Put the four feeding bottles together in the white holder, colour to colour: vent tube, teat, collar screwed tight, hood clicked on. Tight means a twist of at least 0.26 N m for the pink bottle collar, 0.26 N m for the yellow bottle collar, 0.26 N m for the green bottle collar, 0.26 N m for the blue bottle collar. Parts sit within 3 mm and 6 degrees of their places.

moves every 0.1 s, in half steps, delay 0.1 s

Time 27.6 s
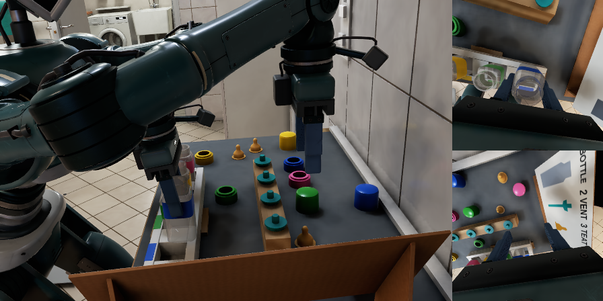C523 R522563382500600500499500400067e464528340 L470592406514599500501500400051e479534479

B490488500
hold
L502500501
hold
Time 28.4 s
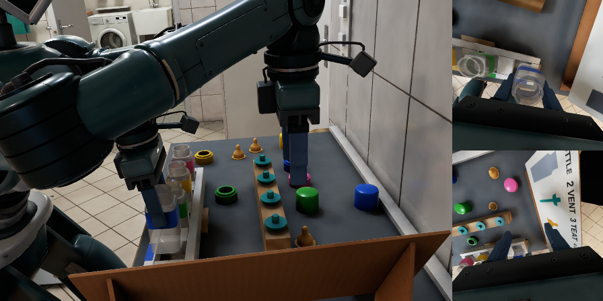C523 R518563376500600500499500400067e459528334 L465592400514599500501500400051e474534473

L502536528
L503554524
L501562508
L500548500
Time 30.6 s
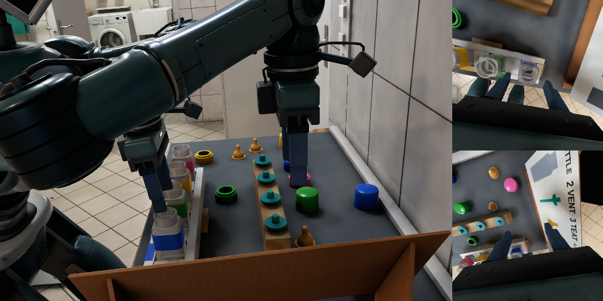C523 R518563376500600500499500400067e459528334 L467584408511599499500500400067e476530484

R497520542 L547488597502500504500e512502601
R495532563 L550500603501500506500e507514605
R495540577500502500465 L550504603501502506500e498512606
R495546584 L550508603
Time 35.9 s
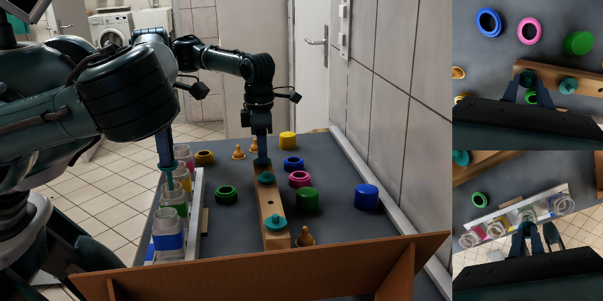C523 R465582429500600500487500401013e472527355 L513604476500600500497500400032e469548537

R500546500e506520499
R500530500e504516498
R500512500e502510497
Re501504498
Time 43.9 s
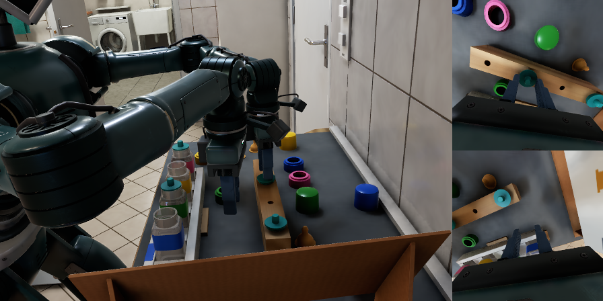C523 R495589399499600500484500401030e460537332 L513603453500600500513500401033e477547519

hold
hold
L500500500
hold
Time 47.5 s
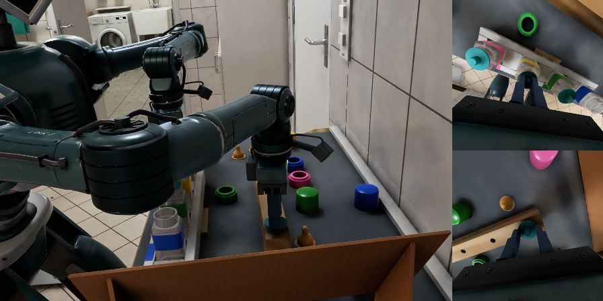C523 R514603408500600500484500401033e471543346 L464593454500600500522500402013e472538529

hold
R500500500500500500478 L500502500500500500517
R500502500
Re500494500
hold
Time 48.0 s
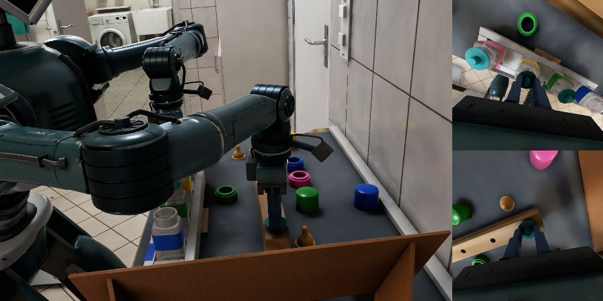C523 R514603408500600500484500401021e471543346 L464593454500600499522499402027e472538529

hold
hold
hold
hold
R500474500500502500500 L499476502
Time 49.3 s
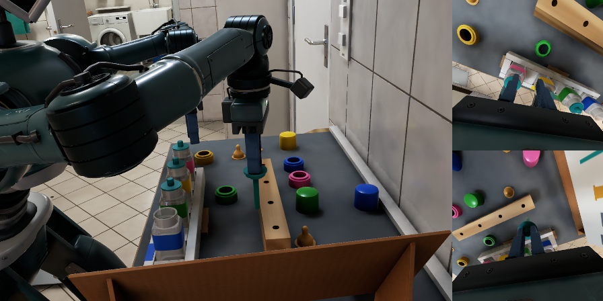C523 R503575407500600500481500402013e466530342 L474588476500600499521499402036e459539549

R390474493499504502500 L547532594
R390482493500504503500 L545536593
R391488495 L545538593e449514538
R407500493 L546538591e453508533
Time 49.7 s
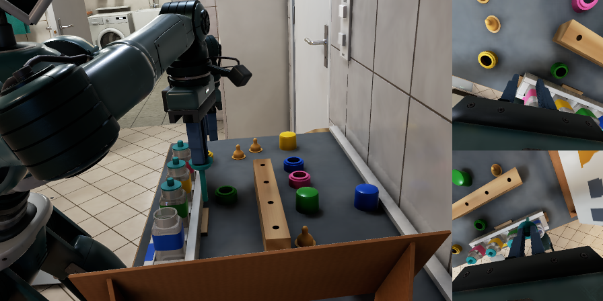C523 R480569405501600500479500402013e459526334 L484595496500600500520500402036e447545561

R430510495499502502500 L546538591
R462510498 L546540591500502500500
R487504501 L544542587
R497502500 L534542573
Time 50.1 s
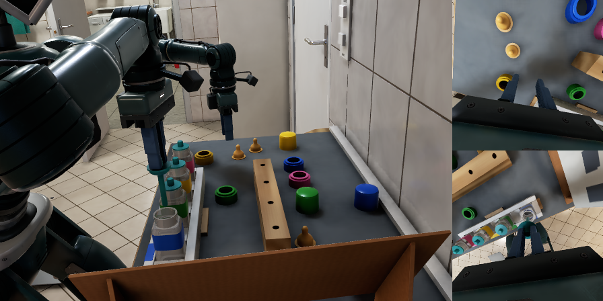C523 R465570404501600500478500402013e456525331 L494605518499600499519500402036e437548567

L526536553
L515520528
L504506508501500498500
L500500500
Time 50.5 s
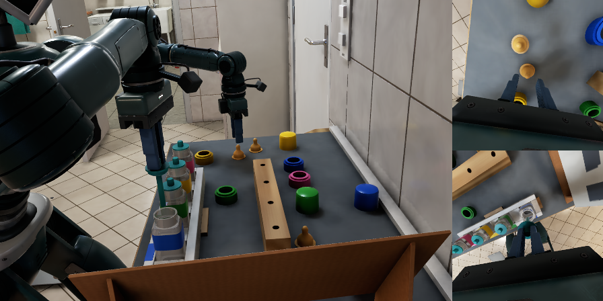C523 R465570404500600500478500402013e456526331 L499611527500600499519500402036e436549568

hold
R500504500 L500504500
R500524500e499506494 L498528499
R500548500e502516494 L497550498
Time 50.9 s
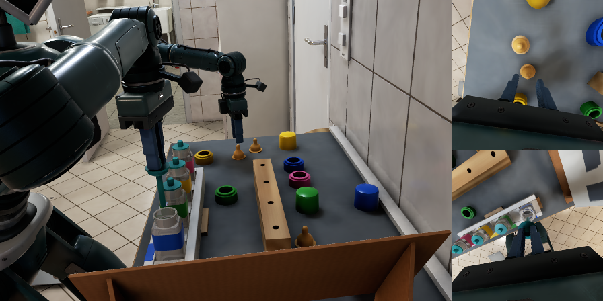C523 R465571404500600500478500402013e456526331 L499611527500600500519500402036e436550568

R500560500e505524496 L498544499
R500562500e506530495 L501522498
R500560500e507530497 L501508498
R500558500e505526496
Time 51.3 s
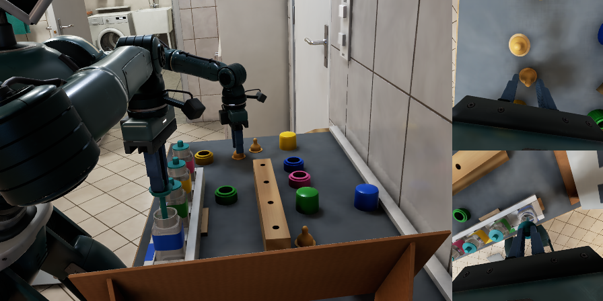C523 R465583404500600500478500402013e457532330 L498619527500600500519500402036e436551567

R500546500
R500530500
R500514500
hold
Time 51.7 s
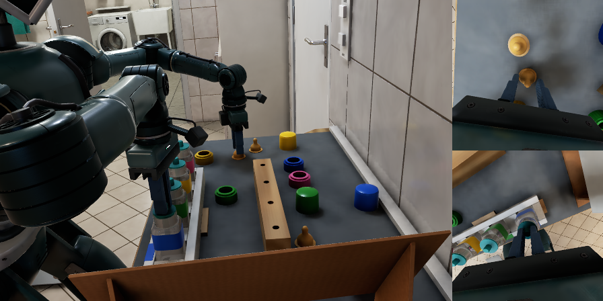C523 R465592404500600500478500402013e458535330 L498619527500600500519500402036e436551567

hold
R500500500500500500517 L500500500500500500474
L500502500
hold
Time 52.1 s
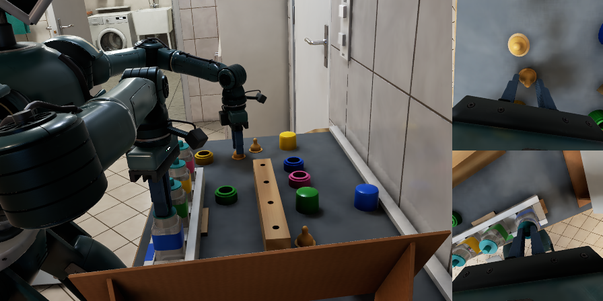C523 R465592404500600500478500402013e458535330 L498619527500600500519500402030e436551567

hold
hold
hold
hold
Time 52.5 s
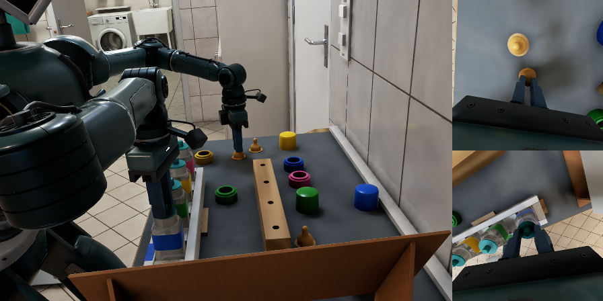C523 R465592404500600500478500402030e458535330 L498619527500600500519500402011e436551567

hold
hold
hold
R503500500
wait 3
R506480502500502500500 L497484500500500500496
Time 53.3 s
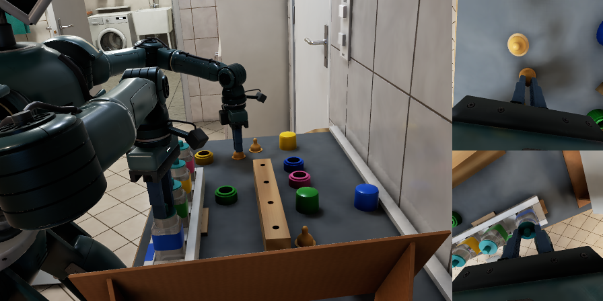C523 R465592404500600500478500402030e458535330 L498619527500600500519500402011e436551567

R517458504500504500500 L493460495500500500504
R545448509500506500500 L483434479500500500500
R576454514500508500506 L472424460
R592464518500508500500e526482533 L464426448
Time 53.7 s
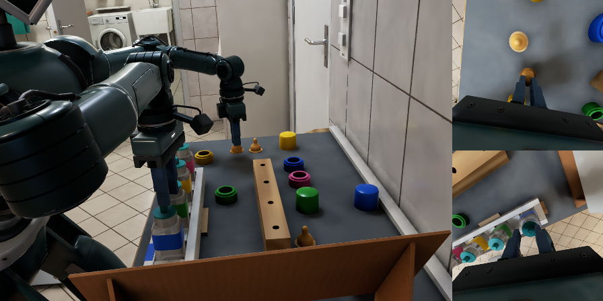C523 R470585405500600500476500403030e458532331 L497611525500600500519500402011e435550568

R597472519500506500500e528486537 L458432441
R601482520501506498500e532492545 L453438438e510476492
R604492519501508498500e534500546 L449444433e515474489
R604502519500508500500e535502551 L449448430499502502500
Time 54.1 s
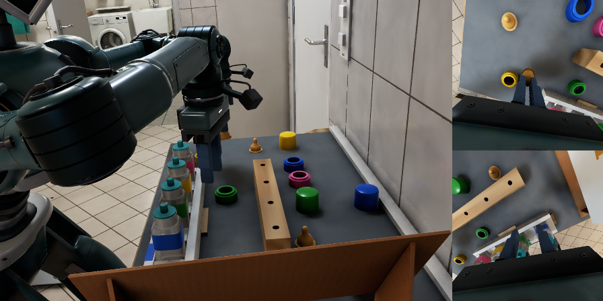C523 R490579409500600500470500404036e464530339 L488596513501600500519500402009e436545567

R602512518498508499500 L447450429
R599528519500508497500 L447454429
R593542517501506498500 L446458428
R582560516501506498500 L445462425
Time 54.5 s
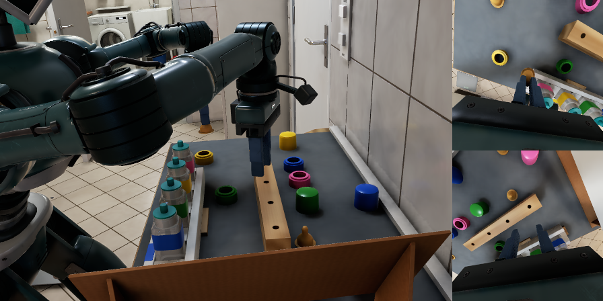C523 R511581413499600500465500406036e471531351 L477585498500600500518500402009e443540564

R568576514500508497500 L447466426
R552592510500508497500 L454480436
R535596505501508498500 L464492450
R519588504 L480498473
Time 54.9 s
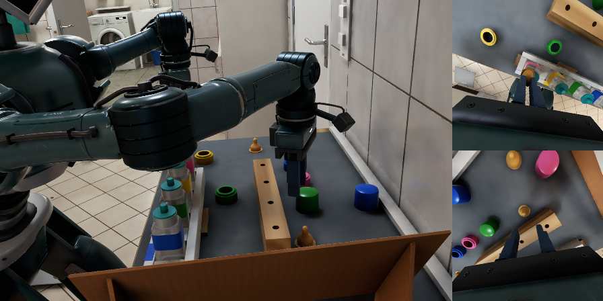C523 R526595416499600500460500409036e476539360 L467578483500600500518500402009e453535555

R509568501500504497500 L494500491500502500500
R503538502
L500502500500500500500
R500502500500500500500
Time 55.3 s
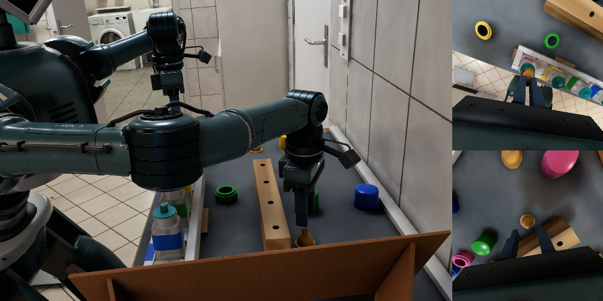C523 R529610417500600500457500410036e477546363 L464578479500600500517500402009e455534553

hold
R500504500 L500504500
R500528500 L500522500
R500554500 L500540500
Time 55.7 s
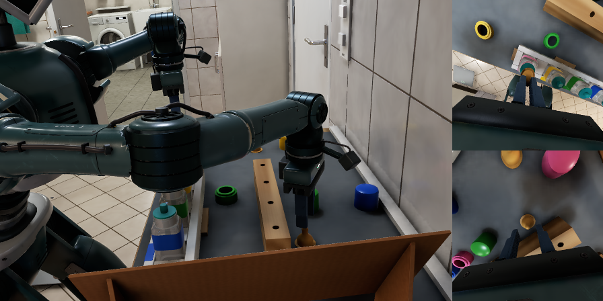C523 R529611417500600500457500410036e477548363 L464579479500600500518500402009e455535553

R500548500 L502534501
R500522500 L502516501
L500504500
R500502500 L500506500
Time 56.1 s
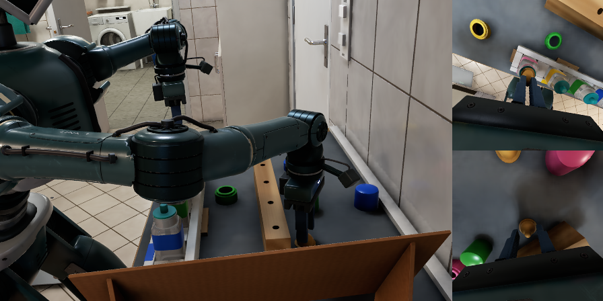C523 R528619417500600500457500410036e477551364 L464584479500600500518500402009e455537553

hold
hold
L499506502
hold
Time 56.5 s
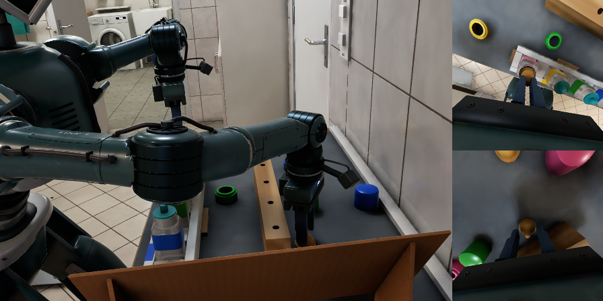C523 R528619417500600500457500410036e477551364 L464585479500600500518500402010e455537553

L500502500
hold
L500502500
L500504500e498494503
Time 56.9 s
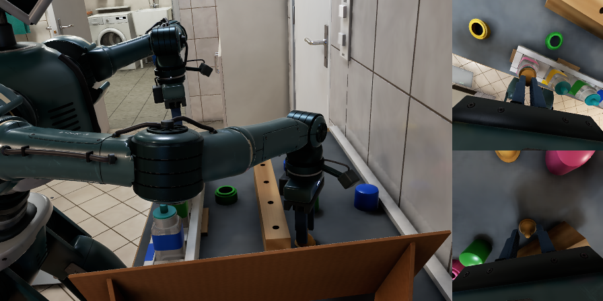C523 R528619417500600500457500410036e477551364 L464586479500600500518500402011e455538553

L500508500
L500508500
hold
hold
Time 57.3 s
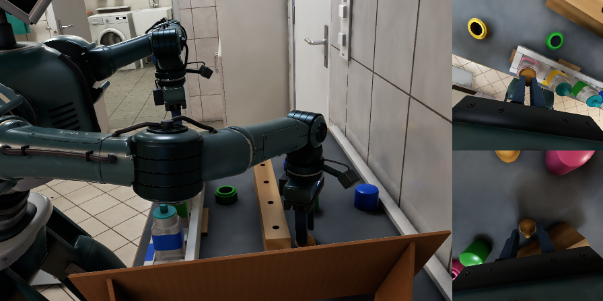C523 R529619417500600500457500410036e477551364 L464587479500600500518500402011e455537553

R500502500500500500474 L500502500500500500522
hold
hold
hold
hold
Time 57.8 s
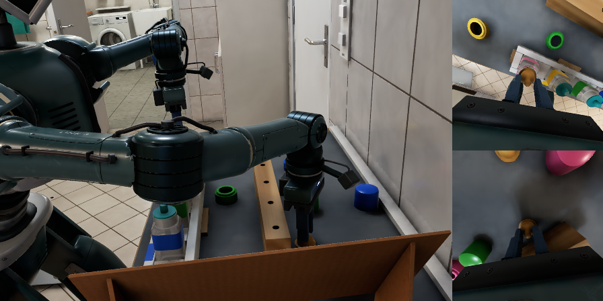C523 R529619417500600500457500410019e477551364 L464587479500600500518500402032e455537553

hold
hold
hold
R497486498499500502496 L501476498
R497458498 L505454503
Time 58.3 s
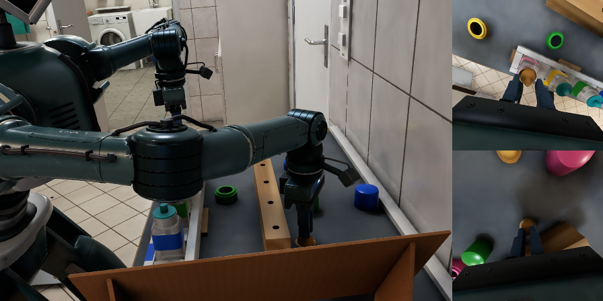C523 R529618417500600500457500410010e477550363 L464587479500600500518500402033e455537553

R500424500 L520456524500498500500
R499406502 L539476549500496500503
R499398502e495444497 L555504568500496500500
R494398501 L563524574
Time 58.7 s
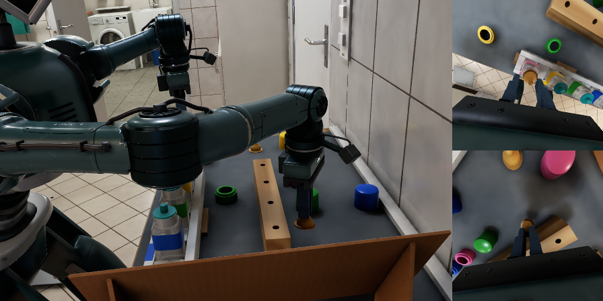C523 R528604417500600500457500410008e477544363 L468580484500600500519500402036e451535556

R478404504500498500500 L564536576500498500500
R457414509 L564538576500496500500
R436428514 L564540576
R420444517 L565542575501498498500
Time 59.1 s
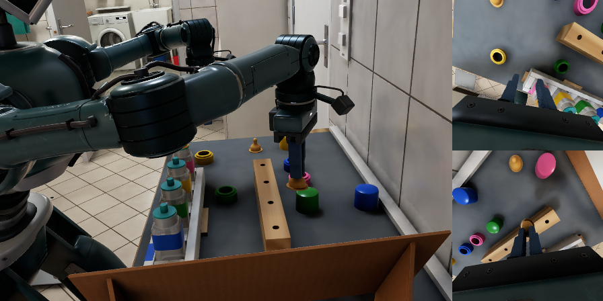C523 R524584418501600500458500409008e475533360 L481586500500600499521499402036e442541564

R410460517 L563544574501498498500
R404472518 L563544574501496498500
R400482520e485480480 L563544574e496508502
R400490520e488480486 L561546573501498498500e503506500
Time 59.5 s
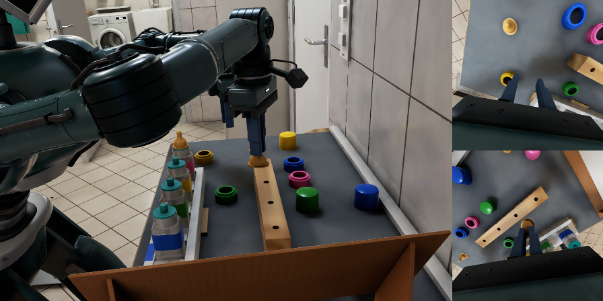C523 R505574421501600500458500409008e472528355 L494595516500600500523500403036e438545566

R400498520500498503500e490482490 L561548573501496498500
R399502522e493488495 L559550569
R399510522 L550546554500498500500
R403514520 L537538538
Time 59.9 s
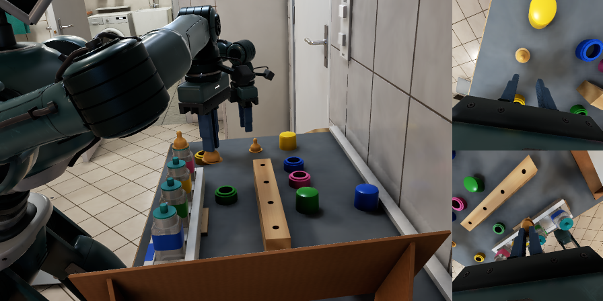C523 R481573426501600500458500409008e470524352 L508606534500600500526500403036e441548565

R418520516 L519524521
R439522513
R467516509
hold
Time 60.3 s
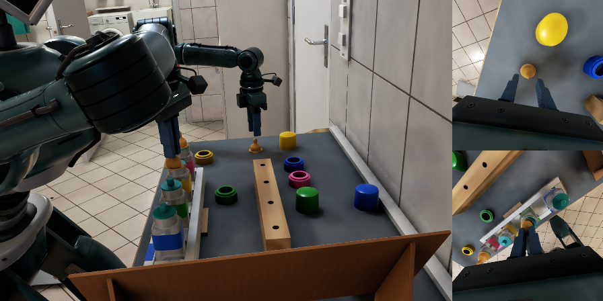C523 R467577429501600500458500409008e470523354 L511611538500600500526500403036e442549564

hold
hold
R500524500 L501530498
R500544500 L501556498
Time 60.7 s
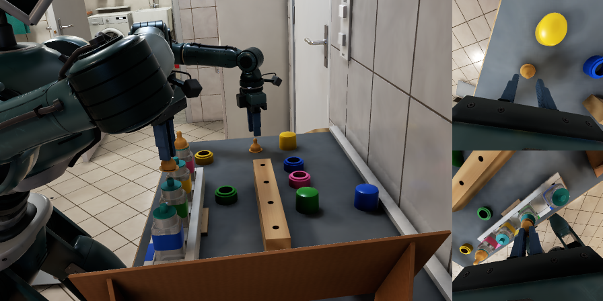C523 R465577429500600500458500409008e470524354 L511611538500600500526500403036e442549564

R500538500 L498552499
R500516500 L500524500
L500506500
R500504500
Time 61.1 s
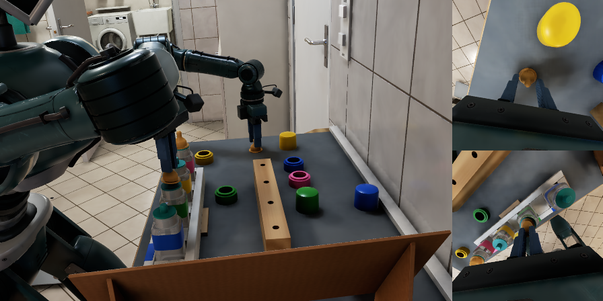C523 R465584429500600500458500409008e472527354 L511619537500600500526500403036e442552564

R500504500
hold
R500504500
R500502500500500500504
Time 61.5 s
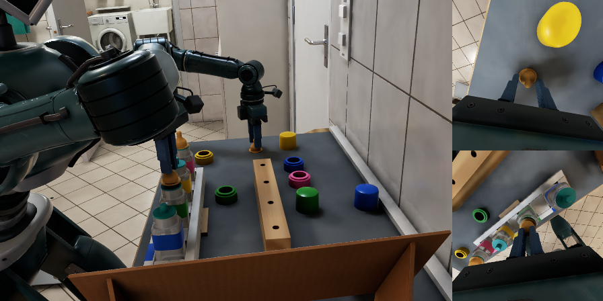C523 R465584429500600500458500409010e472527354 L511620537500600500526500403036e442552564

R500502500
R500502500
R500502500
R500504500
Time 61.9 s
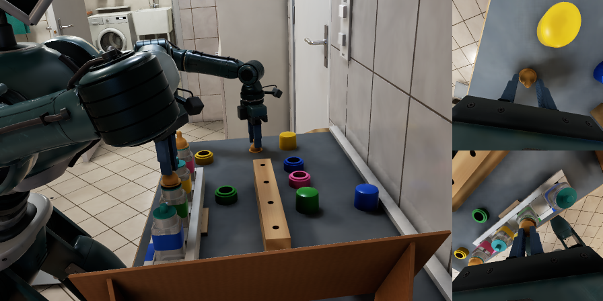C523 R465585429500600500458500409010e472528354 L511620537500600500526500403036e442552564

R500506500
R500508500
hold
R500502500500500500504
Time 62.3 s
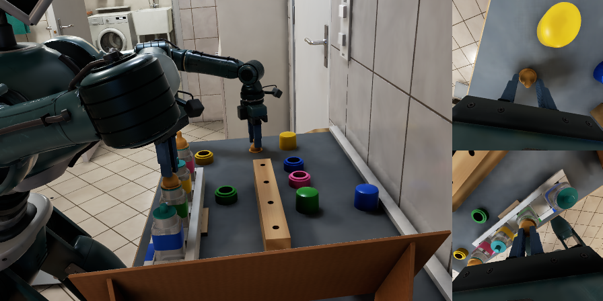C523 R465586429500600500458500409011e472528354 L511620537500600500526500403036e442552564

hold
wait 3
R500502500500500500522 L500502500500498500474
hold
hold
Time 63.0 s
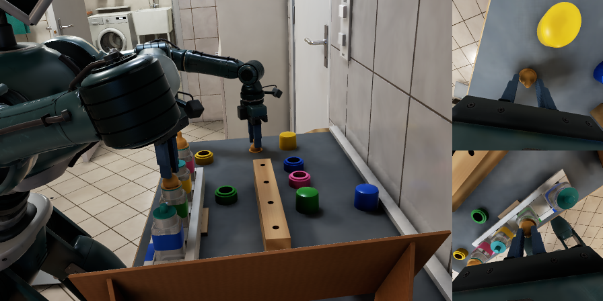C523 R465586429500600500458500409020e472528354 L511620537500600500526500404030e442552564

hold
hold
hold
L499508502500500500497
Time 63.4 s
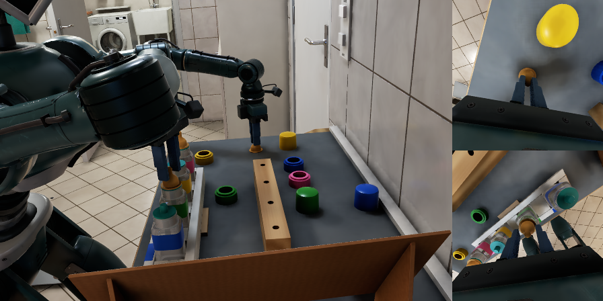C523 R465587429500600500458500409033e472528354 L512619537500600500527500404011e442552564

hold
hold
R523496494498500499500e496492495 L498484499502500501497
R548494487498502496500 L493458493502500501497
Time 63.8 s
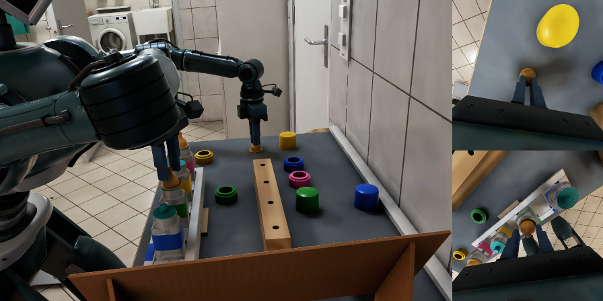C523 R467586429500600500458500409033e472528354 L511618537500600500527500404010e442552564

R572500477497502493500 L478438462500498500500
R588510472497504493503 L461436434
R600516470497504493500 L453442418500496500500e498478503
R600520470496504492500 L449448413e504480498
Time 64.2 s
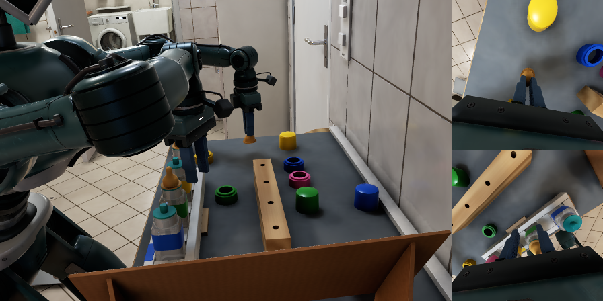C523 R482587424504600498456500410036e471529351 L506606528500600500528500404009e441549565

R598522471496504492500 L447450412e509480494
R598522471496504492500 L447452412499498502500
R600522470496504492500 L447452409499496502500
R598524471496504492500 L447454409500496500500
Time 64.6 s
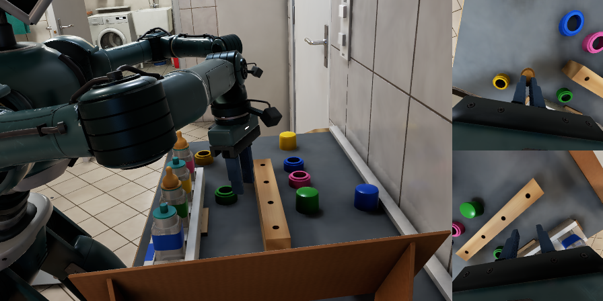C523 R503592418509600495454500411036e471532351 L495596509500600500530500405009e443545564

R598526471496504492500 L447456409500496500500
R598526471497502490500 L447458409
R598526471497502490500 L447460409499498502500e546472459
R597528473497504493500 L445460408499496502500e548464448
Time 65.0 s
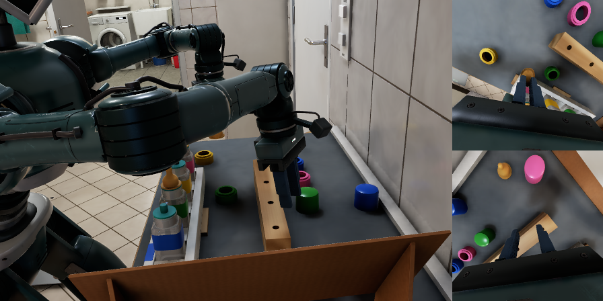C523 R527598411514599492451500413036e474537356 L483585487501600501532500405009e454539555

R599528474496504492500 L445462408
R597530473496504492500 L445466408499498502500
R597530473497504490500 L445470405499496502500
R593534475497504490500 L446478406
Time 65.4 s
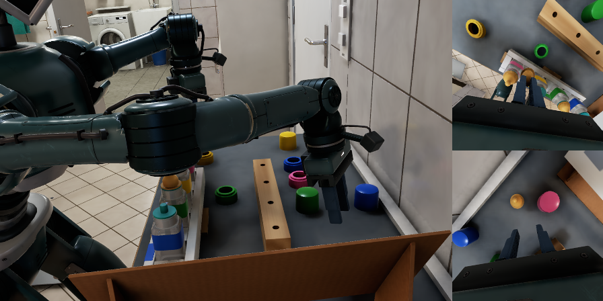C523 R545603406518598489448499414036e477541363 L473579469500600501534500406009e462534545

R578532479496502492500 L455496422
R558528487 L467510445498498499500
R532518496498500496500 L484512471
R512506501 L494504491
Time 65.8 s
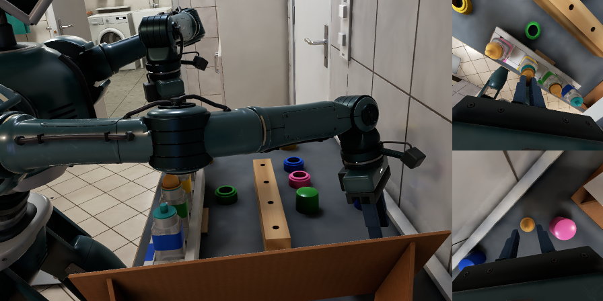C523 R559610401521597486447499415036e480548377 L465578455501600501536500407009e470529530

L498500499499500502500
L500500500
hold
hold
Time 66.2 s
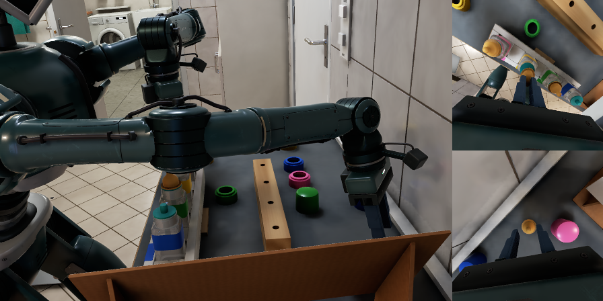C523 R560610402522597486447500415036e480549379 L464578454500600500536500407009e471529529

L502500501
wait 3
R500532500 L500524500
R498560499 L500544500
R498554499 L502538501
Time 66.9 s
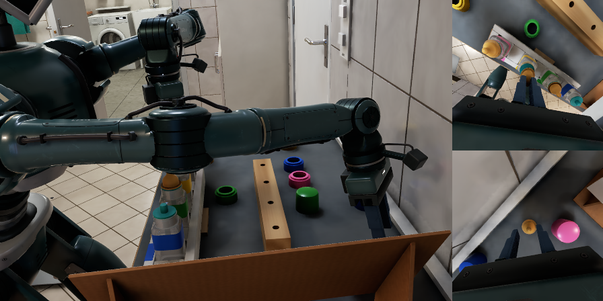C523 R560612402522597486447500415036e480550379 L465580454500600500536500407009e471530529

R500524500 L502516501
L500506500
L500506500
L500506500
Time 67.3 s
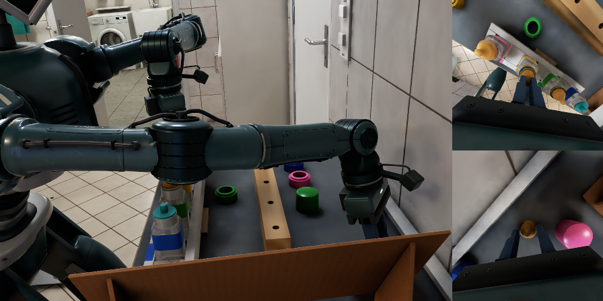C523 R560619402522597486447500415036e480554380 L465585454500600500536500407009e471533529

hold
L500502500
L500500500
L500502500
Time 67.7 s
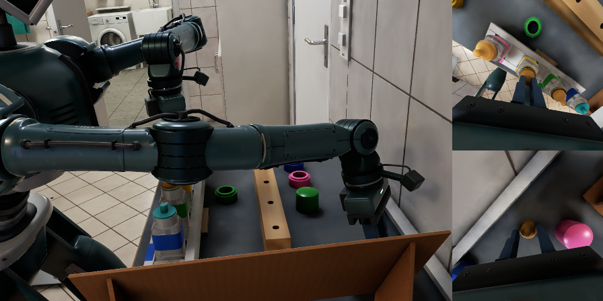C523 R560619402522597486447500415036e480554380 L465586454500600500536500407010e472534529

hold
L500504500
L500504500
L500506500
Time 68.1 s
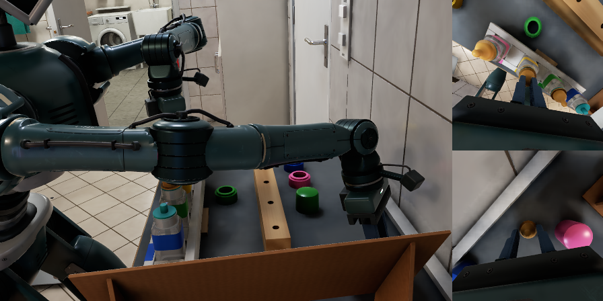C523 R560619402522597486447500415036e480554380 L465586454500600500536500407011e472534529

L500508500
hold
hold
hold
R500502500500500500474 L500504500500500500522
